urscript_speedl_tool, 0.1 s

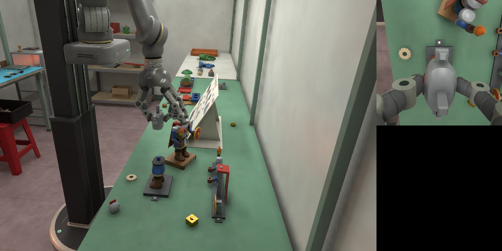R -97 365 894, 5 100 0, 99 -5 -14, 34, tips 0 -29 175, 30 94 176, 0 28 177, -30 98 175. Camera 1425, 1 41 91, 100 -3 0

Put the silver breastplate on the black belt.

speedl(in_tool([-0.187, 0.027, 0.160, 0.01, -0.04, -0.12]), a=5)
rq_move(223)
set_thumb([0.000, 0.000, 0.000])
set_index([0.000, 0.000, 0.000])
set_middle([0.000, 0.000, 0.000])
set_ring([0.000, 0.000, 0.000])
